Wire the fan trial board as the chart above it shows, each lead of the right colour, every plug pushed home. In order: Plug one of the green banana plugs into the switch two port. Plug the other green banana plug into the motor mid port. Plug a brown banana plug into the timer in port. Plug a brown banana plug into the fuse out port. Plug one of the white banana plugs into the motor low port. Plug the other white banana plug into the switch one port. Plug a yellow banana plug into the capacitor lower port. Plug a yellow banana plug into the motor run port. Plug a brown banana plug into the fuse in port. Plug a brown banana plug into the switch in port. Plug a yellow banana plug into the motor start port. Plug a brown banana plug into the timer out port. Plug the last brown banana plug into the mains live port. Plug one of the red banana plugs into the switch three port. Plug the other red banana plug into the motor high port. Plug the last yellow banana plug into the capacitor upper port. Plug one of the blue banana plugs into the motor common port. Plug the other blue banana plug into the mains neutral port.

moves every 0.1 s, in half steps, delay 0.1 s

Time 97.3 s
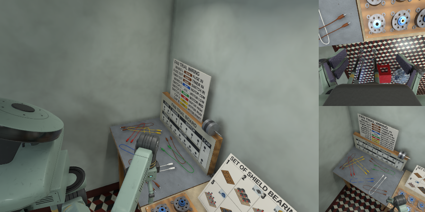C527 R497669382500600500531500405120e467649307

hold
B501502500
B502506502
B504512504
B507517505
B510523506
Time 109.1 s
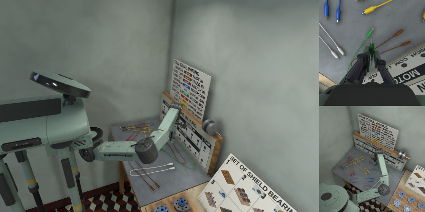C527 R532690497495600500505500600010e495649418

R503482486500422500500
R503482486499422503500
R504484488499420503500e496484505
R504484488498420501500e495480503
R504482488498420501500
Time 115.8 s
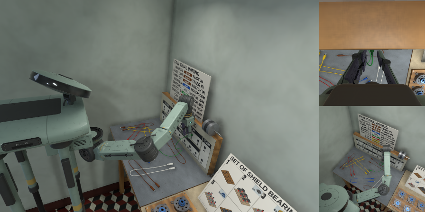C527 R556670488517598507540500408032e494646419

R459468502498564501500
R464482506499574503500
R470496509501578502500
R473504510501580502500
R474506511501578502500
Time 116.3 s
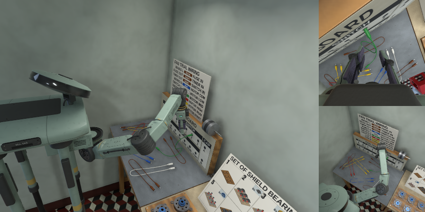C527 R546663489518598496482500402040e490637421

R476510510501578502500
R474512511501578502500
R474514511501580502500
R476514510501578502500
R476514510501578502500
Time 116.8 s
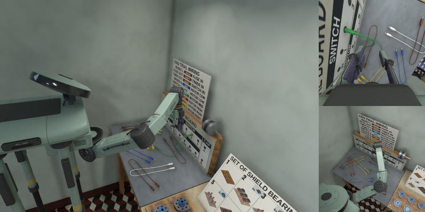C527 R539666492509599486417500444040e489631427

R475516509501580502500
R476518508502580499500e509512504
R476518508502578499500
R476520508501576502500
R475518509501576502500e500502496
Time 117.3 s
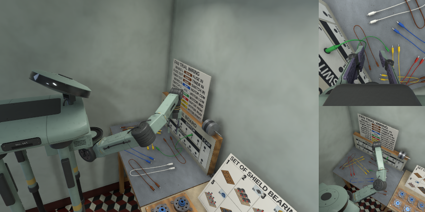C527 R532670495498599484401500514040e489632428

R475520509502580499500e505514490
R475520509502580499500e502512485
R474520507502580499500e506518482
R475518506502578499500e502514480
R474518507500578500500e501516478
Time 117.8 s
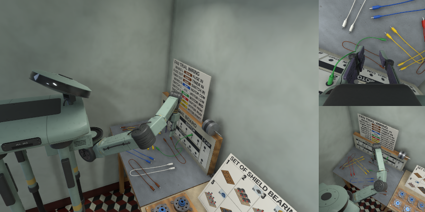C527 R526675497490599490430500571040e490634425

R474518507500578500500e500514477
R475518509502580499500e500518474
R475516509502578499500e496514472
R474516507500578500500e498516473
R474516507500578500500e496514474
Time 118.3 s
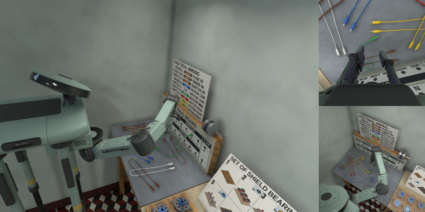C527 R518680499487599500502500600040e490639417

R474516507500578500500e500524474
R474520507500578500500e498520473
R474524507500574500500e500522477
R478534507500564500500e497518480
R483542506500550500500e502524485
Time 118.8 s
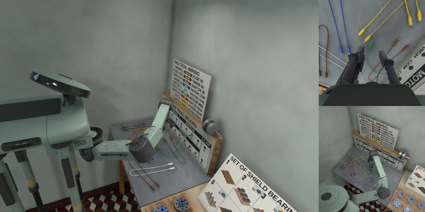C527 R512685501490599508561500579040e489643412

R489540502500530500500e510536489
R496530500500514500500e510530494
R500516500e506516499
R498506501
hold
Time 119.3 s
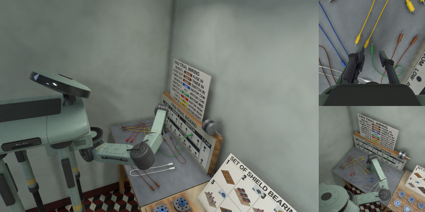C527 R509694501493599510579500561040e491649409

hold
R508506490
R516516483
R521534480
R519548481498498501500
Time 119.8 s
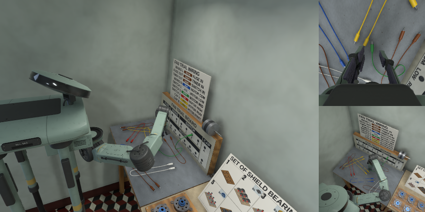C527 R512698499493599510579500561040e490652407

R511556488
R504554495
R499544498
R500530500
R500516500
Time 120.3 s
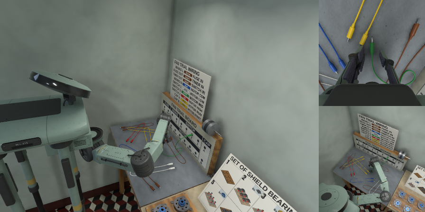C527 R513710497492599509579500562040e491657405

R500508500
hold
hold
R500502500500500500460
hold
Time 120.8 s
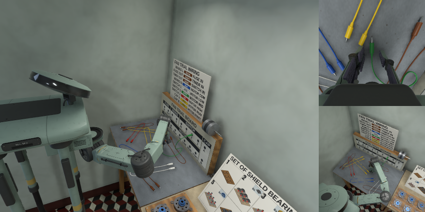C527 R513711497492599509579501562040e491658405

hold
hold
hold
hold
hold
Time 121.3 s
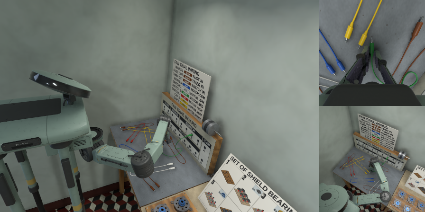C527 R513711497492599509579501562011e491658405

hold
hold
hold
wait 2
R497482499
R496460500500496500500
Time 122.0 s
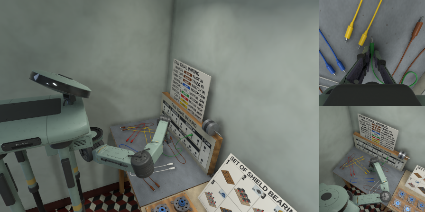C527 R513711497492599509579501562011e491657405

R495430503500486500500
R495412508500472500500e504474521
R496414517500450500500e515484535
R499436524501430502500
R503460531499420503500
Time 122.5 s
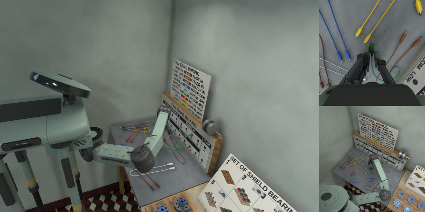C527 R512691499490599507559500581011e493652412

R504480533498418501500e520486556
R505494535500418500500e516484552
R504496533500420500500e516492552
R506498532501420502500e511488548
R506498532501420502500e509488549
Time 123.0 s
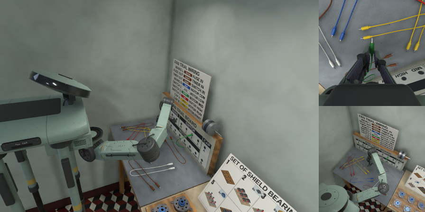C527 R513687507486599499495501600011e497650424

R503498531500420500500
R504498533500420500500e505486546
R504498533500420500500e503484543
R501498532500418500500
R503502531500420500500e505500539
